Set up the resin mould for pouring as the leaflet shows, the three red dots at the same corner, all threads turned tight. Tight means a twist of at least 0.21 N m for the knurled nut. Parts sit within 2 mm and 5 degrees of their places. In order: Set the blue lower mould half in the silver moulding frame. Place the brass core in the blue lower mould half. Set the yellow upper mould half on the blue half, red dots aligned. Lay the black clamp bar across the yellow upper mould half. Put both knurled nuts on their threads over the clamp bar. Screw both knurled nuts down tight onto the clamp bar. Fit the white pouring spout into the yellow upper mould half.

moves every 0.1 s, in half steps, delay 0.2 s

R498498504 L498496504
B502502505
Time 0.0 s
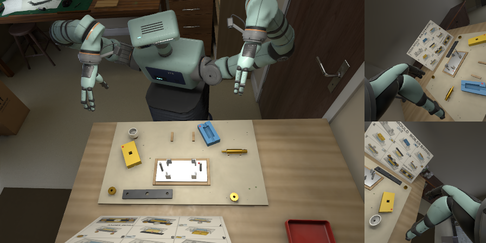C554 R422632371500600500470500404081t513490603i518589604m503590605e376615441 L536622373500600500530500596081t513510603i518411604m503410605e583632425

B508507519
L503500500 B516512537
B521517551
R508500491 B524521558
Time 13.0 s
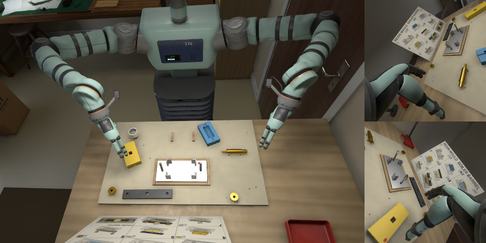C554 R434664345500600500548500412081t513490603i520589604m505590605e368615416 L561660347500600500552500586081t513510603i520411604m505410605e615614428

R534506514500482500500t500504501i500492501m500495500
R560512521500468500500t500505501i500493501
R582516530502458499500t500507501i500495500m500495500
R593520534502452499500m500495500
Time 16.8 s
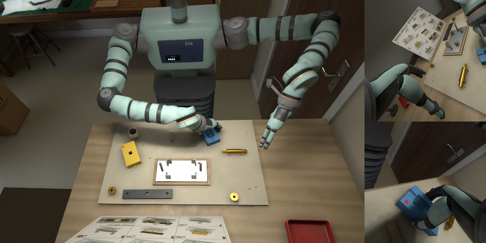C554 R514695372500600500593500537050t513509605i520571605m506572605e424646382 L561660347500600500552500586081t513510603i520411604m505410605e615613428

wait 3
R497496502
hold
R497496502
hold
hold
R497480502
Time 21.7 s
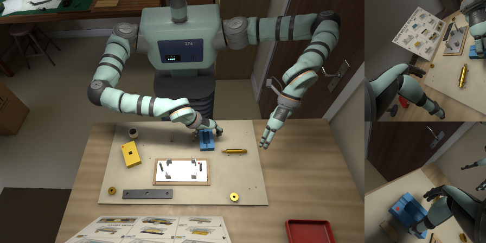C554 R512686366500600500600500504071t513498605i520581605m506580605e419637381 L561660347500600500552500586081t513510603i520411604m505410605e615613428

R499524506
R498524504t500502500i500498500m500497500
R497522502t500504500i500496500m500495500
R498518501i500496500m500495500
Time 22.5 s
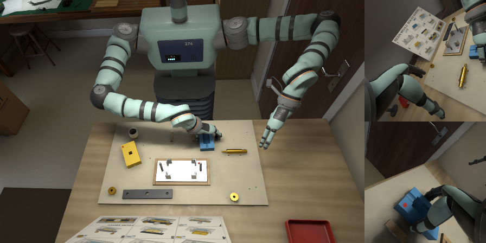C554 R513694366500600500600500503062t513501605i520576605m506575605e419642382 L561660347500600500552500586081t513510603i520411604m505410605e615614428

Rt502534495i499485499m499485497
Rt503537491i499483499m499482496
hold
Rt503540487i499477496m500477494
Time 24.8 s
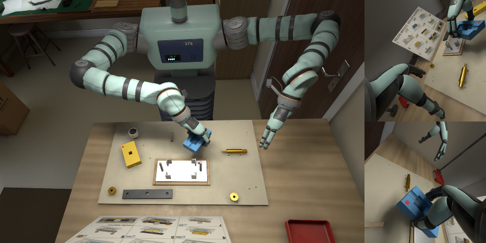C554 R501671351500600500578500438050t513508605i520571605m506570605e412617384 L561660347500600500552500586081t513510603i520411604m505410605e615613428

R465476459498560501500
R467476458498560501500
R467478458498560501500
R470486465500558500500
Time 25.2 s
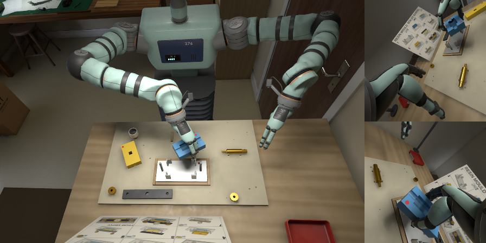C554 R494666341500600500542500409050t513508605i520570605m506570605e413609386 L561660347500600500552500586081t513510603i520411604m505410605e615613428

R475498471500554500500
R480520480498534501500
R486540488500512503500
R492552496
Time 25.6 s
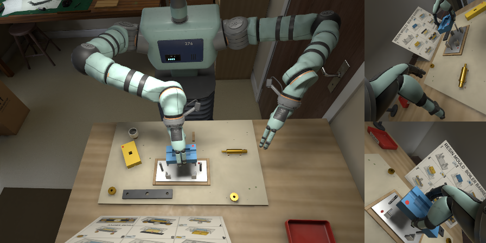C554 R488665333500600500502500400050t513508605i520570605m506570605e419604386 L561660347500600500552500586081t513510603i520411604m505410605e615613428

R496554501
R498544504
R498534504
R498518504
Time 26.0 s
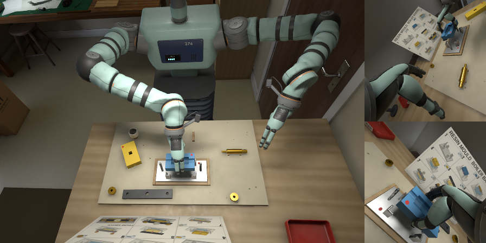C554 R487677332499600500499500400050t513508605i520570605m506570605e421610384 L561660347500600500552500586081t513510603i520411604m505410605e615613428

hold
R498496501
hold
hold
hold
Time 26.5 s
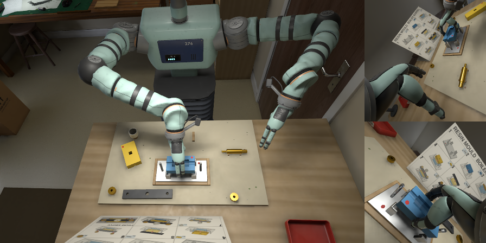C554 R487681332499600500500500400050t513508605i520570605m506570605e421613383 L561660347500600500552500586081t513510603i520411604m505410605e615613428

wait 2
R497498502
R495500504e504500499
R497504505e503498500
R498506504t502541487i499480497
R498506504
R497506502
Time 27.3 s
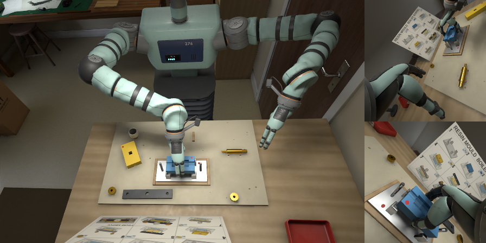C554 R486682332499600500500500400050t513508605i520570605m506570605e421613383 L561660347500600500552500586081t513510603i520411604m505410605e615614428

R498506501
R500508503
R498508504
R498508504
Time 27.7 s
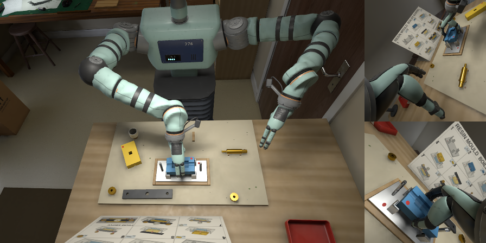C554 R486684332499600500499500400050t512508605i520570605m506570605e422614383 L561660347500600500552500586081t513510603i520411604m505410605e615614428

R500508503
R498510501
R498514501
R498518501
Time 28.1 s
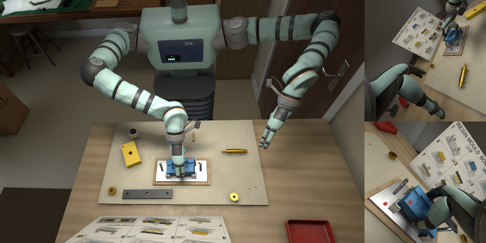C554 R487686332499600500499500400050t513509605i520571605m506571605e422615383 L561660347500600500552500586081t513510603i520411604m505410605e615614428

R498496501500500500500
hold
hold
hold
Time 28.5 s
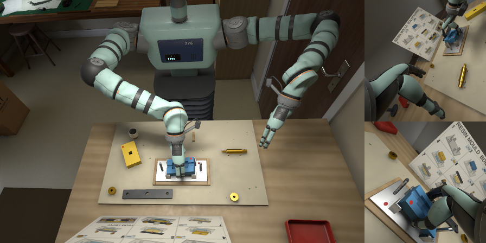C554 R487686332500600500499500400050t513509605i520571605m506571605e422615383 L561660347500600500552500586081t513510603i520411604m505410605e615614428

hold
hold
R497492502
R498484504
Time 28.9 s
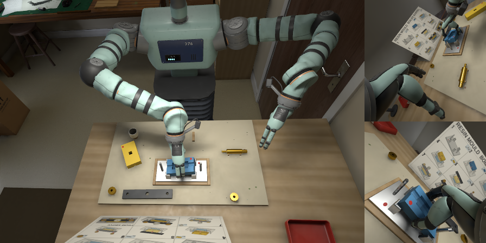C554 R487686332500600499499499400050t513508605i520571605m506570605e422615383 L561660347500600500552500586081t513510603i520411604m505410605e615614428

R498478504
R500478503
R500482503501498502500
R498486501502498503500
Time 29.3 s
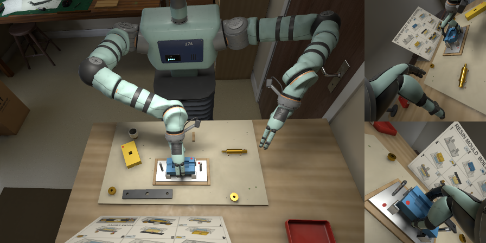C554 R487683332499600500499500400050t512508605i520570605m506570605e421614383 L561660347500600500552500586081t513510603i520411604m505410605e615614428

Rt504541487i498479497m499479494
hold
hold
hold
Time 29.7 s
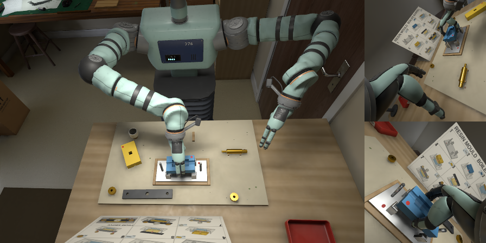C554 R487681332498600501500501400050t512508605i520570605m506571605e422613383 L561660347500600500552500586081t513510603i520411604m505410605e615614428

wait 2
R498498504498502501500
R498500504498504504500
R497502502498504504500
R497506502
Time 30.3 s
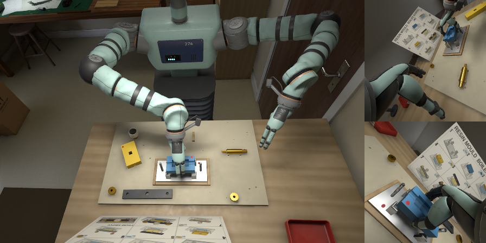C554 R487681332497600500500500400050t512508605i520570605m506570605e422612383 L561660347500600500552500586081t513510603i520411604m505410605e615614428

R497506502
R497506502
R500506503
R500506503
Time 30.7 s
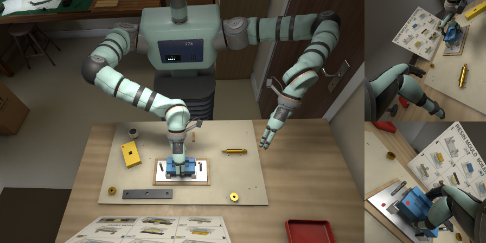C554 R487683332496600500498500400050t512508605i520570605m506570605e423613383 L561660347500600500552500586081t513510603i520411604m505410605e615614428

R497508502
R497506502
R498506504
R500506503
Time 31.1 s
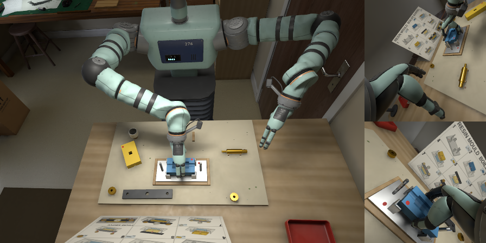C554 R486686332496600500498500400050t513508605i520570606m506570605e424615383 L561660347500600500552500586081t513510603i520411604m505410605e615614428

R500506503
R497506502
R497508502
R497506502
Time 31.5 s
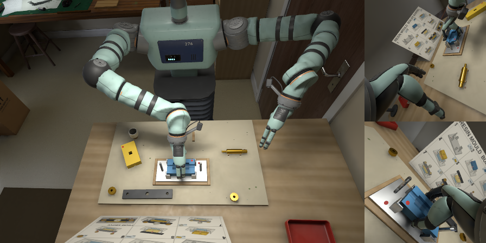C554 R487687332496600500498500400050t513508605i520570606m506570605e424616382 L561660347500600500552500586081t513510603i520411604m505410605e615614428

R500506503
R500506503
R497506502
R497506502
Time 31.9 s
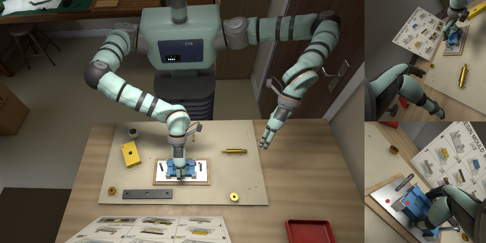C554 R487690332496600500498500400050t513508605i520571606m506571605e424617382 L561660347500600500552500586081t513510603i520411604m505410605e615614428

hold
Rt505541487
hold
hold
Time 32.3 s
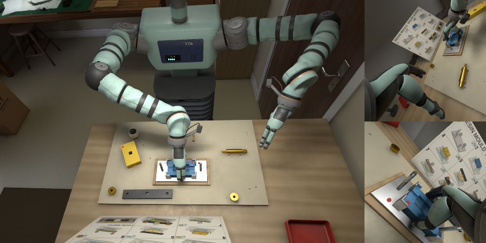C554 R487692332496600500498500400050t512508605i520570606m506571605e424618382 L561660347500600500552500586081t513510603i520411604m505410605e615614428

R498500501t502522497i499489499m499489498 L488506504500494500500t500495501i500508501m500506500
Rt499500500i500500501m500499500 L477518506500486500500t500489501i500514501m500511500
Rt500499500i500501500m500501500 L459536509500476500500t500488501i500513501m500512500
R497500502t500499500i500502500m500501500 L443552512500466500500t500488500i500511500m500512500
Rt500499500i500502500m500502500 L434560513500460500500t500489500i500511500m500512500
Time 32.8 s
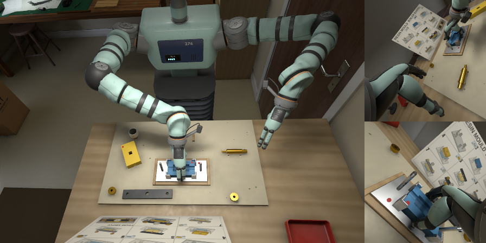C554 R487692332496600500498500400051t513508605i520571606m506571605e424619382 L560661347500600500549500587080t513508604i520416605m505414605e614614427

Rt500498500i500502500m500502500 L433562515500458500500t500488500i500510500m500512500
Rt501491499i500508500m500508500 L437560514500460500500t500496500i500501500m500502500
R500494503t500493499 L443556512500464500500t501483498i499507499m500507499
R500482503t500497500i500504499m500504500 L463544508500478500500t500498500i500503500m500504500
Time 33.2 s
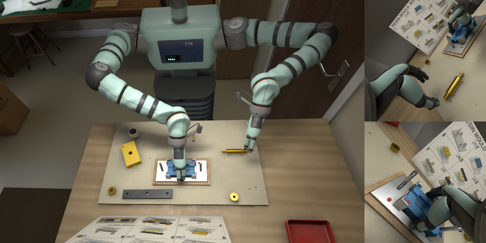C554 R486692332496600500498500400057t512505605i520574606m506573605e424619382 L546676350500600501520499598046t513491605i520433606m505431605e610618416

R498464504t500501500i500499499m500499500 L484530505t500498500m500505500
R498436504i500497499 L497514505498498501500t500489498i500507499m500507499
R495414504t500502500i500498500 L498502504t499500500i501500500m500501500
R475414510500494500500 Lt500502500i500499500
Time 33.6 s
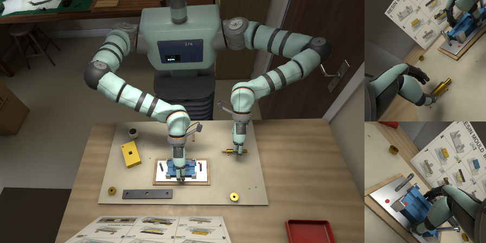C554 R486690332496600500498500400069t512499604i520580605m506580605e424616382 L538686351500600501503499600033t513483604i520437605m505436605e604624406

R448428515500486500500e437460524 Le498504497
R424452519502478499500e411476529
R407474524502474496500
R401486527500472497500
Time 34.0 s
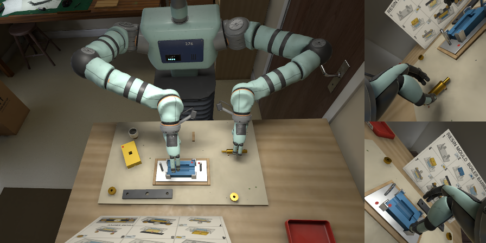C554 R481671334496600499503499400065t513501604i520577605m506578605e415606386 L538687351500600500502500600032t513482604i520438605m505438605e604624406

R400488528502472499500
R401486527503472500500
R403486528502472499500
R404486527503474498500
